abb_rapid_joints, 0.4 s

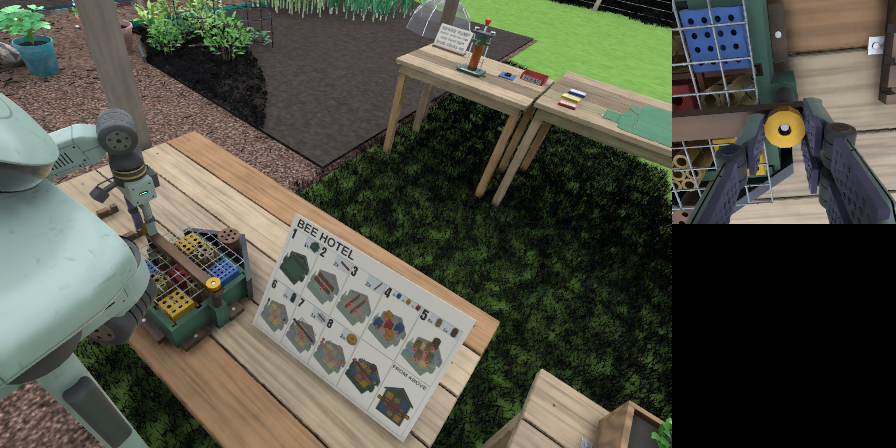R joints -114 98 57 138 59 105 161, 421 187 162, 0 0 -100, 20 98 0, 27. Torso joints 607. Base. Camera 80 -492 821, 65 34 -68, 54 -83 10
MoveAbsJ [-113.7,98.1,56.6,137.6,58.8,105.2,160.7], vmax, fine, tool0;
g_MoveTo 27.4;
Set_torso [607.4];
Set_base [0.0,0.0,0.0];

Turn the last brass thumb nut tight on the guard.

g_MoveTo 37.5;
